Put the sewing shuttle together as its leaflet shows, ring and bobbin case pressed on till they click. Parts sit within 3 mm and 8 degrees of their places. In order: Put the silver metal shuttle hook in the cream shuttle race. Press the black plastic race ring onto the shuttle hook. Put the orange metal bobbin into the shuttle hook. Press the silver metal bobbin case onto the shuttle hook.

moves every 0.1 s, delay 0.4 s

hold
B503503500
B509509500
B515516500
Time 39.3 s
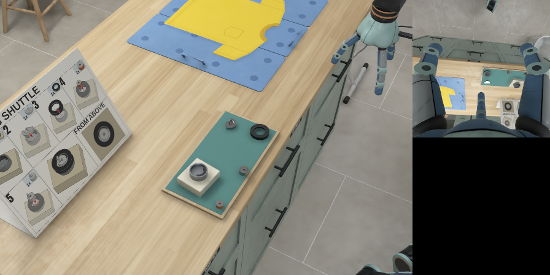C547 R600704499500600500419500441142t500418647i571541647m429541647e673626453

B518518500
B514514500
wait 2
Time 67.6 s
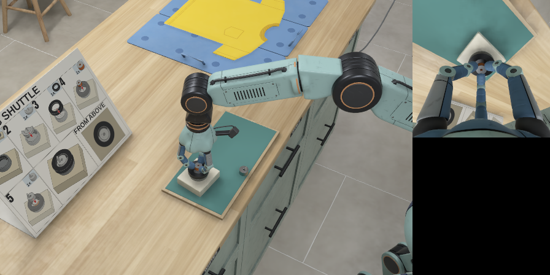C547 R495764468499600500459500409016t500484647i514508646m486507646e580683461

Rt500499500i500499500m501500500
Rt500498500i502501500m498501500
Rt500495500i503502500m496502500
Rt500496500
Rm497501500
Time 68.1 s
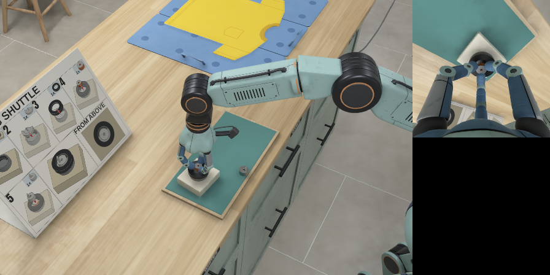C547 R495764469499600500459500409016t500484646i514508646m486507647e580683461

Rm498501500
Rt500499500m498501500
Rm499500500
hold
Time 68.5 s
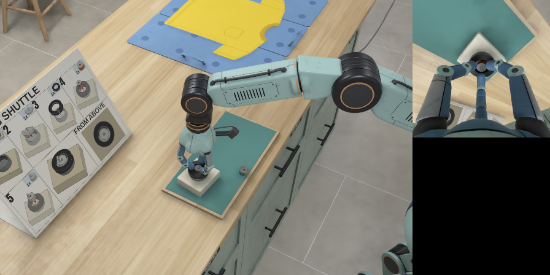C547 R495764469499600500459500409023t500480646i517510646m483509647e580683461

hold
R508493501500502500500t500504500i497498500m504498500
R518486503500504500500
R532486506500506500500t500502500i499499500m502500500
R545492508500508499500t500513494i483490490m517491490
R551499509500509499500t500501500i499499500m502499500
R550505509500510499500t500509496i488493493m512493493
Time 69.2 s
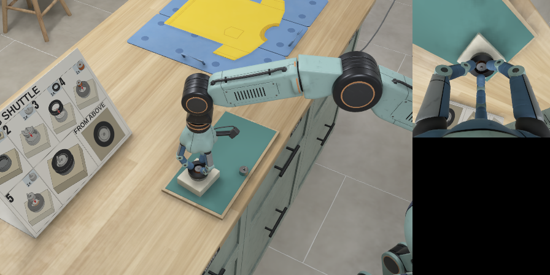C547 R496763469500600500458500409024t500480646i517510646m482509647e581681461

R541512508500509499500t500494503i506504504m494504504
R532517506500509499500t500496502i505504503m494504503
R519517504500508499500
R509514502500506500500m496502502
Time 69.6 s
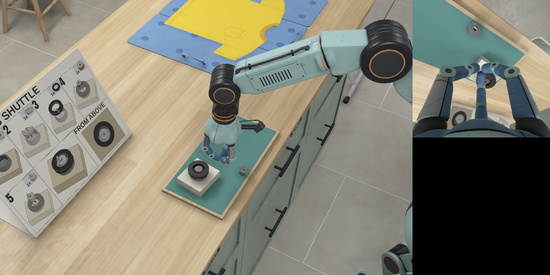C547 R516759473499600500447500415004t500488644i508504643m492504643e597658464

R503509500500503500500i502501501
hold
hold
hold
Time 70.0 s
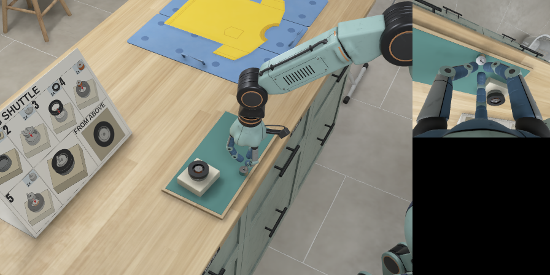C547 R528766475500600500436500423014t500484646i513508646m487508646e601655466

R500506500500499500500
R500512500500498500500
R499512500
R499507500
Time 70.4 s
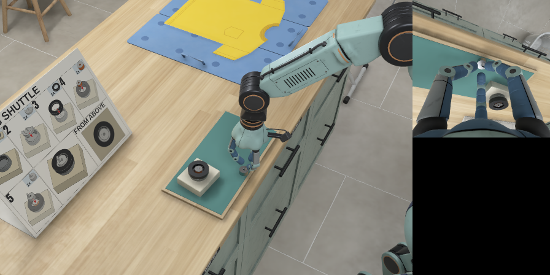C547 R529767475500600500435500424016t500484646i514508647m486508647e600655466

R500504500
hold
hold
hold
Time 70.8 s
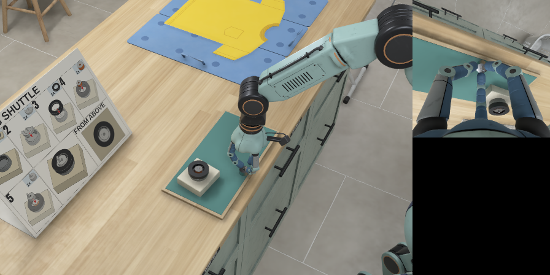C547 R528771475500600500437500423016t500484646i514508647m486508647e599657466

Ri492495499m509495499
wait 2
Ri496498499
Ri494497497m505498497
Ri491497496m507498496
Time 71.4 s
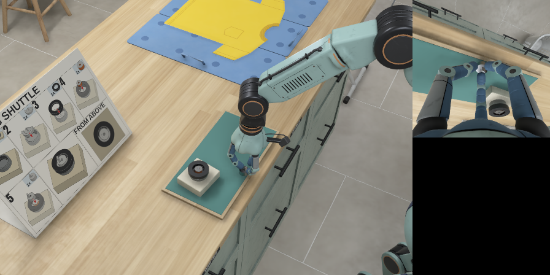C547 R528772475500600500437500423011t500484646i511506647m489506647e598657466

Ri489496495m509498495
Ri487497494m511498494
Ri486498493m513499493
Ri485499493m515500493
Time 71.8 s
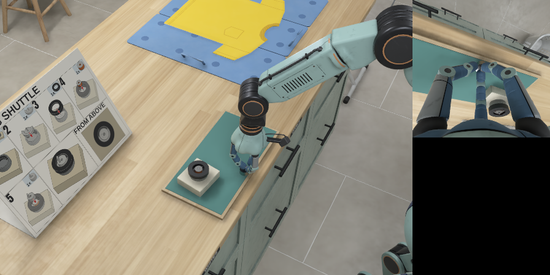C547 R528772475500600500437500423006t500484646i508503646m492503646e598657466

hold
hold
R498489500500492500500
R495477499500482500500
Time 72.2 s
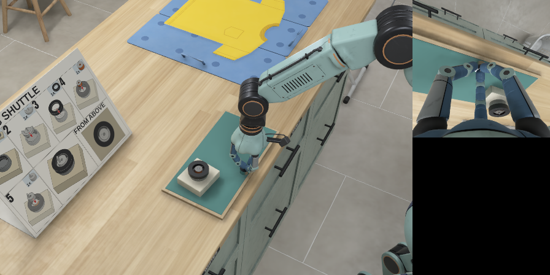C547 R528772475500600500437500423004t500484646i507502646m493502646e598657466

R487470498500471500500
R478468497500461500500
R470473495500457500500
R463480494500457500500
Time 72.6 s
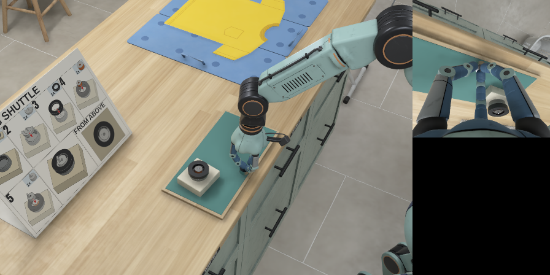C547 R528769475500600500443500418004t500484646i507503646m493503646e600656466

R459488494500456500500
R459495494500456500500
R462502495500456501500
R467507495500457501500
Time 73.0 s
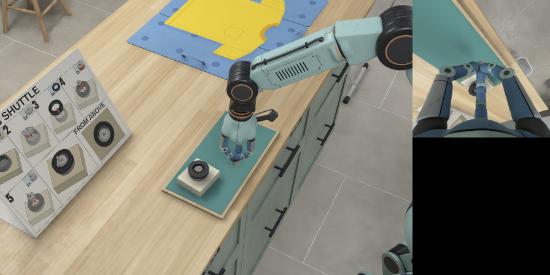C547 R517756473500600500497500400004t500484646i507503646m493503646e595660464

R478509496500464501500
R488510498500473501500
R496506500500486501500
R499502501500495501500
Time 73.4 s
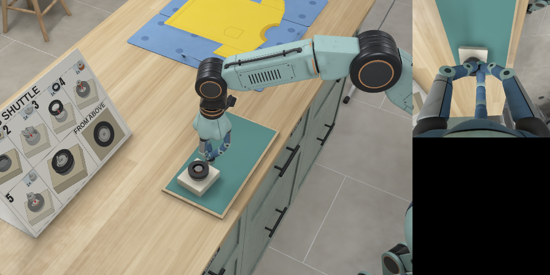C547 R502755471501600500552499415004t500484646i507503646m493503646e586672462

hold
hold
hold
hold
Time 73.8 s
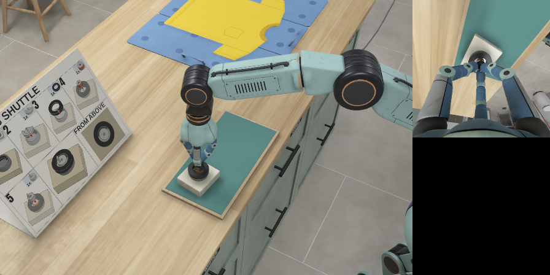C547 R496758470500600500582500443004t500484646i506503646m493503646e581682461

hold
R500503501496500503500
R501506503492500505500
R501505503493500504500
R500505502496500502500
R500504499499500501500
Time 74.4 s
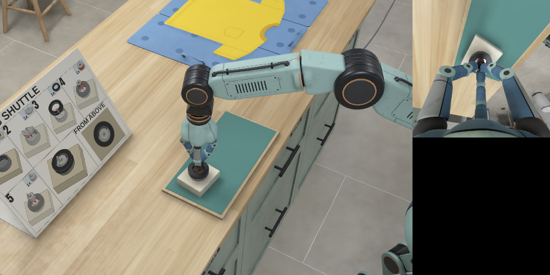C547 R496759470499600499582500443004t500484646i506503646m493503646e582680462

R500503499
R501501501
R501501502501500499500
R500501500503500498500
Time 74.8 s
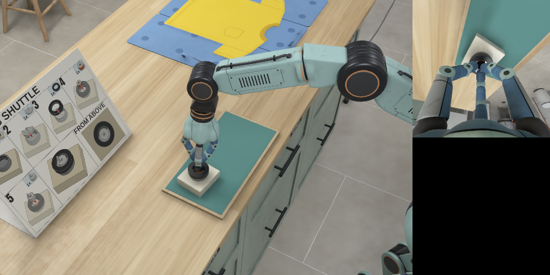C547 R496761471495599490582499443004t500484646i506503646m493503646e583679465

R499501498505500497500
R499501498
R499500499501500499500
hold
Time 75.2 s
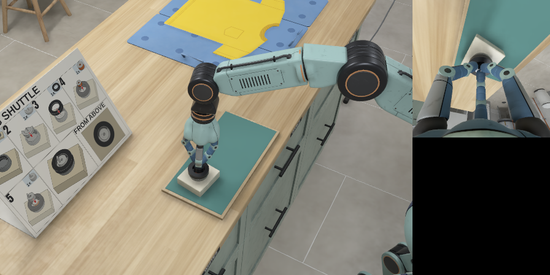C547 R496762471495600492582499443004t500484646i506503646m493503646e583679464

hold
R499501499502500497500
R498501499504500495500
R498501498504500496500
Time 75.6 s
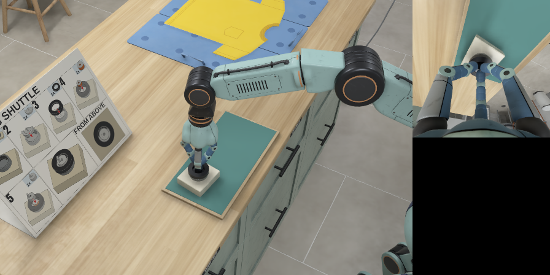C547 R496762470497600496582500443004t500484646i507503646m493503646e582681463

R499501498503500498500
hold
hold
hold
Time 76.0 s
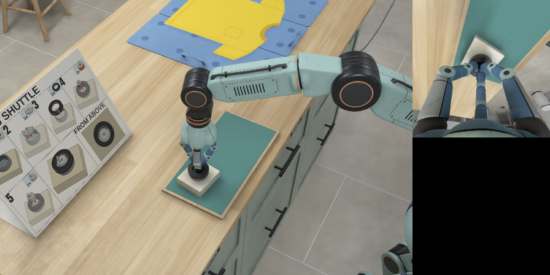C547 R495762470502600499582498443004t500484646i507503646m493503646e579686461

R500501500
R501503500
R500505500
R500507500
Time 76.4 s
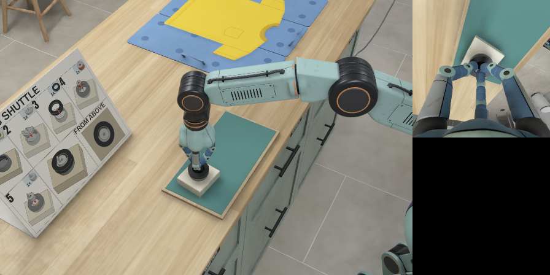C547 R495762470503600501582498443004t500484646i507503646m493503646e579686461

R499511499
R499513499i498500498m503500499
R499515499i497502498m503501500
R498516499i495503497m503503501
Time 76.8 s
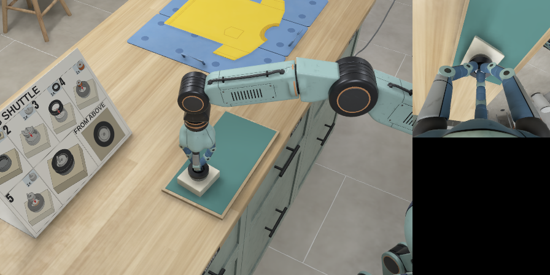C547 R495763470503600501582498443004t500484646i506503646m493503646e579686461

Ri491504498m503504503
Ri488504498m503505504
Ri484504498
R500516500i494500500m498501502
